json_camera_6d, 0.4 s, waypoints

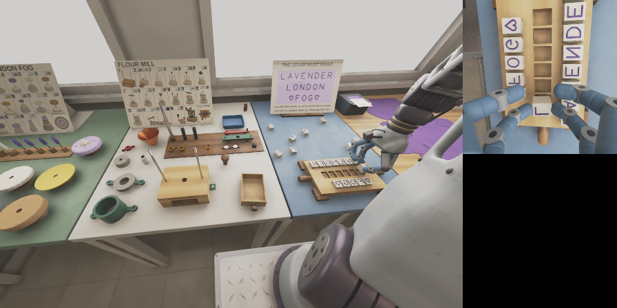R 459 41 540, -12 75 65, -11 -66 74, 33, tips 18 -25 131, 18 24 131, -18 23 148, -18 -18 147. Base. Camera 489, 0 -68 -73
{"arm": {"position": [0.459, 0.041, 0.540], "rotation": [-0.986, -0.019, -0.167, -0.113, -0.658, 0.745], "gripper": 0.033, "thumb": [0.018, -0.025, 0.131], "index": [0.018, 0.024, 0.131], "middle": [-0.018, 0.023, 0.148], "ring": [-0.018, -0.018, 0.147]}, "base": [0.000, 0.000, 0.000]}

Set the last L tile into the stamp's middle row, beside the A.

{"arm": {"position": [0.459, 0.043, 0.541], "rotation": [-0.986, -0.016, -0.165, -0.114, -0.656, 0.746], "gripper": 0.033, "thumb": [0.018, -0.025, 0.131], "index": [0.018, 0.025, 0.131], "middle": [-0.018, 0.018, 0.146], "ring": [-0.018, -0.011, 0.145]}, "base": [0.000, -0.001, 0.000]}
